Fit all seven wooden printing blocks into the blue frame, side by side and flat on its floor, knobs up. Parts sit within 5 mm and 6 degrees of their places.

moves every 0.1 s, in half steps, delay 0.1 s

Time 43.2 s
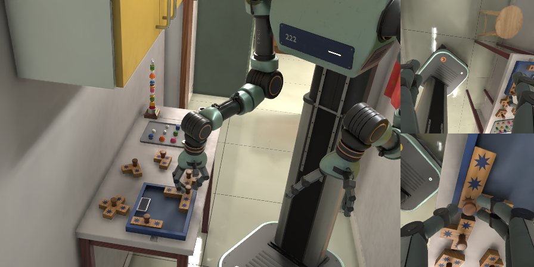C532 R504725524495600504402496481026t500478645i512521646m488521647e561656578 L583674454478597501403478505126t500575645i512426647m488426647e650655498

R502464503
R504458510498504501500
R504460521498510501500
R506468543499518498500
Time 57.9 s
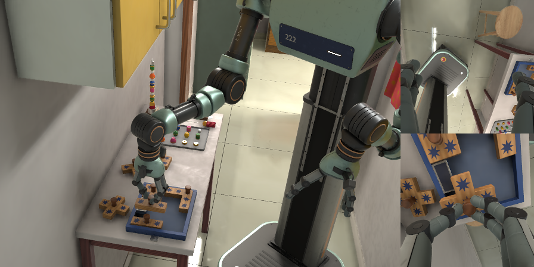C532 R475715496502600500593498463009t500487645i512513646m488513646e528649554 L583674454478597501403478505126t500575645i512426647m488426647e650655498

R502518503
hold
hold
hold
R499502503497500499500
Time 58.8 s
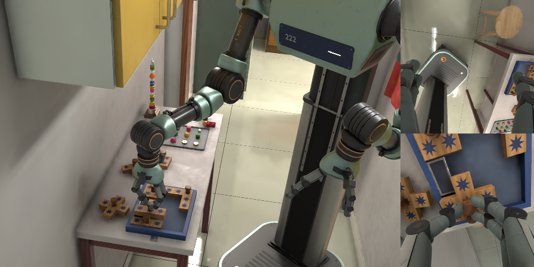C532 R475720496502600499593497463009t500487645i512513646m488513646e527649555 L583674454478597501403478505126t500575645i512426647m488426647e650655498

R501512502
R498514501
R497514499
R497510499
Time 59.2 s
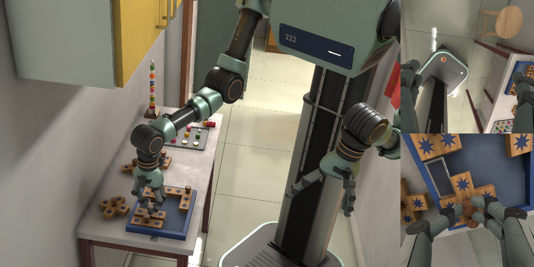C532 R475723496502600499593498463009t500487645i512513646m488513646e526648554 L583674454478597501403478505126t500575645i512426647m488426647e650655498

R497506499
hold
R501498502
hold
hold
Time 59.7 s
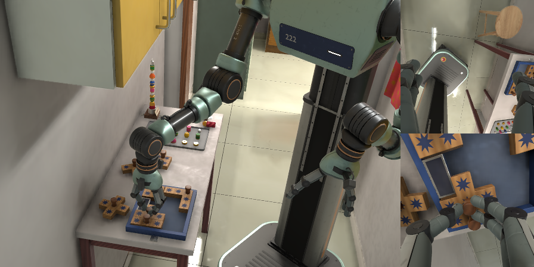C532 R474725496502600499593497463009t500487645i512513646m488513646e525648554 L583674454478597501403478505126t500575645i512426647m488426647e650655498

hold
Rt500510496i500491497m500492497
Rt500503499i500497499m500497499
Rt500499500i500501500m500501500
Rt500498500i500502500m500502500
Rt500497500i500503500m500503500
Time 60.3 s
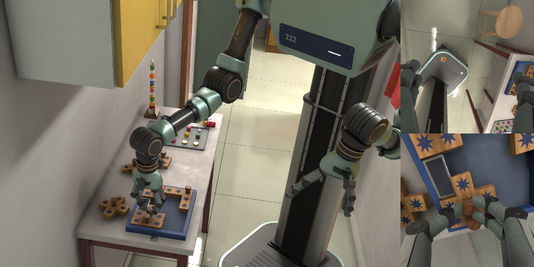C532 R474725496502600499593498463012t500485645i512514647m488514647e525648554 L583674454478597501403478505126t500575645i512426647m488426647e650655498

Rt500496500i500504500m500504500
Rt500495500i500506500m500506500
Rt500496500
Rt500497500i500503500m500503500
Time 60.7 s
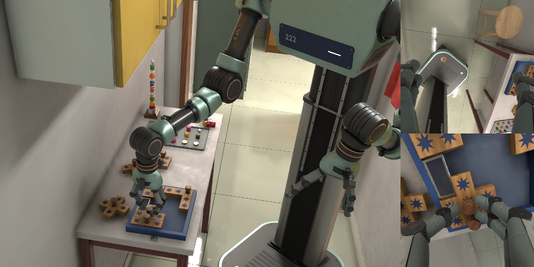C532 R474725496502600499593498463023t500480645i512520647m488520647e525648554 L583674454478597501403478505126t500575645i512426647m488426647e650655498

hold
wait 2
R501480502
R502464503
R502458511498498501500
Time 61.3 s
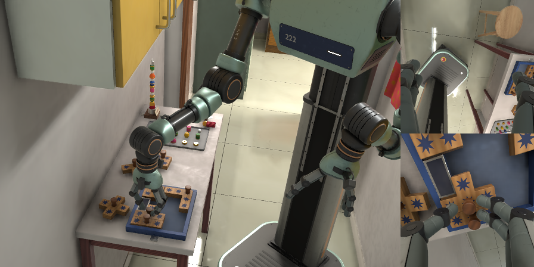C532 R474723496502600499593497463026t500478645i512521647m488521647e526648554 L583674454478597501403478505126t500575645i512426647m488426647e650655498

R502462522500494500500
R505470549500490500500
R506478574500484500500
R506488593500480500500
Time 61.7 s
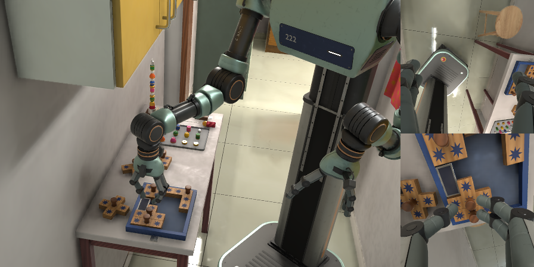C532 R475716501502600499594498467026t500478645i512521647m488521647e528651560 L583674454478597501403478505126t500575645i512426647m488426647e650655498

R508494599500480500500
R507498602501478502500
R507498602501478502500
R508498599500478500500
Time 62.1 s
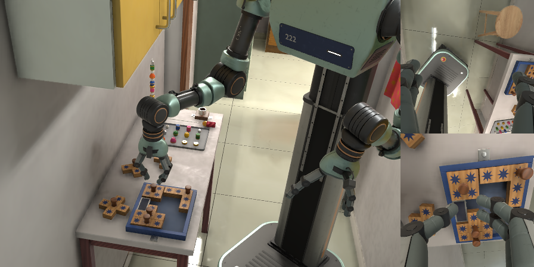C532 R476714525501600499599499485026t500478645i512521647m488521647e531655586 L583674454478597501403478505126t500575645i512426647m488426647e650655498

R509500601500478500500
R507500602501478502500
R507498602501480502500
R509500601500478500500
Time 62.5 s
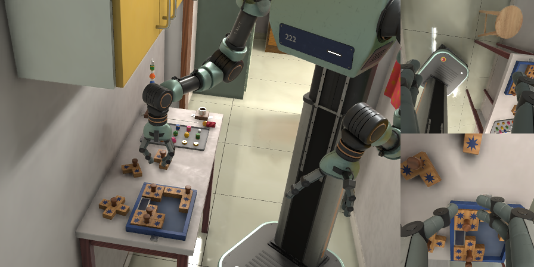C532 R477714545501600499600499499026t500478645i512521647m488521647e530651604 L583674454478597501403478505126t500575645i512426647m488426647e650655498

R508504596500478500500
R507510587500482500500
R506516570500486500500
R504522547501490502500
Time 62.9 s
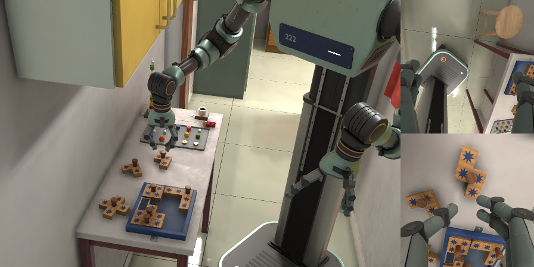C532 R478715566500600499599500515026t500478645i512521647m488521647e525639627 L583674454478597501403478505126t500575645i512426647m488426647e650655498

R503524524501494502500
R504516510
hold
hold
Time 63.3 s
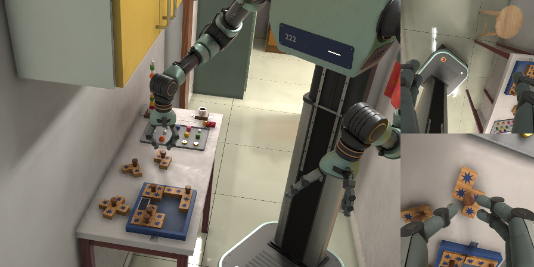C532 R479720572500600500598500520026t500478645i512521647m488521647e526636631 L583674454478597501403478505126t500575645i512426647m488426647e650655498

hold
R502512499
R502528499502500499500t500502500i500497500m500497500
R502528499t500504499i500497499m500497499
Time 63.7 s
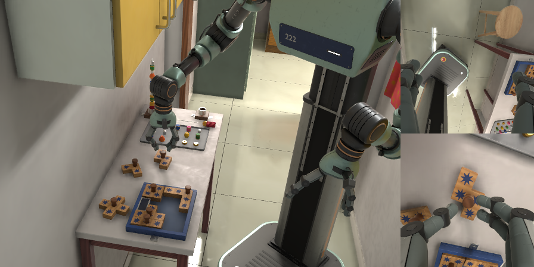C532 R479722573500600500598500520026t500478645i512521647m488521647e527636630 L583674454478597500403478505126t500575645i512426647m488426647e650655498

R500520500t500503500i500497500m500497500
R501512502t500504500i500495500m500495500
R501504502t500503501
Rt500504500i500495500m500495500
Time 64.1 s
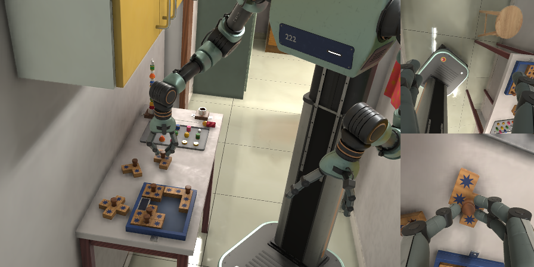C532 R479727573500600501598499520017t500483645i512517647m488517646e529640627 L583674454478597501403478505126t500575645i512426647m488426647e650655498

Rt500504500i500495500m500495500
Rt500500501i500495500m500501500
Rt500503499i500498499m500498499
Rt500510496i500494497m500493497
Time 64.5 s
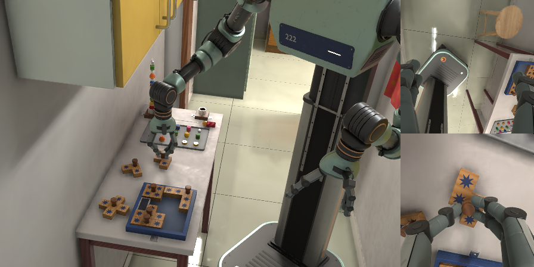C532 R479727573500600501598500520013t500484646i512513647m488515647e529640627 L583674454478597501403478505126t500575645i512426647m488426647e650655498

Rt500512495i500493497m500491497
Rt500511495i500493497
Ri500493497m500491497
hold
